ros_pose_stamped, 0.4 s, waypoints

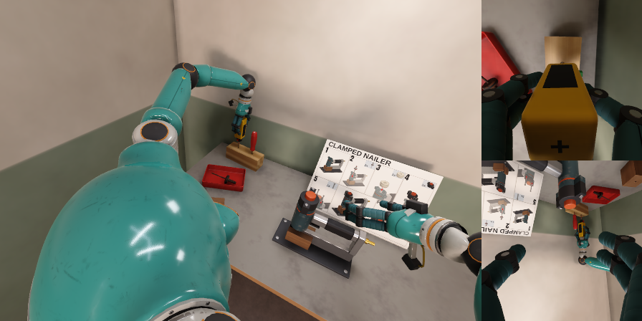R 471 -95 365, 15 84 -53, -98 18 0, 84, tips 0 -52 146, 12 50 147, -12 49 147. L 455 602 181, -3 2 -100, 85 53 -2, 36, tips 0 27 145, 12 -27 147, -12 -25 147. Base. Camera 26 -300 754, 35 71 -61, 92 -38 8
right_pose: {position: {x: 0.4708, y: -0.0951, z: 0.3650}, orientation: {x: -0.557, y: 0.673, z: 0.312, w: 0.373}}
right_gripper: {position: 0.0841}
right_thumb: {thumb_x: 0.0000, thumb_y: -0.0515, thumb_z: 0.1459}
right_index: {index_x: 0.0115, index_y: 0.0499, index_z: 0.1467}
right_middle: {middle_x: -0.0115, middle_y: 0.0495, middle_z: 0.1470}
left_pose: {position: {x: 0.4555, y: 0.6017, z: 0.1808}, orientation: {x: -0.486, y: -0.874, z: -0.001, w: 0.020}}
left_gripper: {position: 0.0361}
left_thumb: {thumb_x: 0.0000, thumb_y: 0.0271, thumb_z: 0.1452}
left_index: {index_x: 0.0115, index_y: -0.0270, index_z: 0.1475}
left_middle: {middle_x: -0.0115, middle_y: -0.0252, middle_z: 0.1471}
base: {forward: 0.0000, left: 0.0000, turn_left: 0.000}

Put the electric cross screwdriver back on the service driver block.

right_pose: {position: {x: 0.4703, y: -0.0954, z: 0.3642}, orientation: {x: -0.557, y: 0.673, z: 0.312, w: 0.373}}
right_gripper: {position: 0.0843}
right_index: {index_x: 0.0115, index_y: 0.0502, index_z: 0.1467}
right_middle: {middle_x: -0.0115, middle_y: 0.0494, middle_z: 0.1474}
left_pose: {position: {x: 0.4552, y: 0.6011, z: 0.1631}, orientation: {x: -0.490, y: -0.872, z: -0.002, w: 0.019}}
left_gripper: {position: 0.0214}
left_thumb: {thumb_x: 0.0000, thumb_y: 0.0039, thumb_z: 0.1366}
left_index: {index_x: 0.0115, index_y: -0.0058, index_z: 0.1407}
left_middle: {middle_x: -0.0115, middle_y: -0.0066, middle_z: 0.1407}
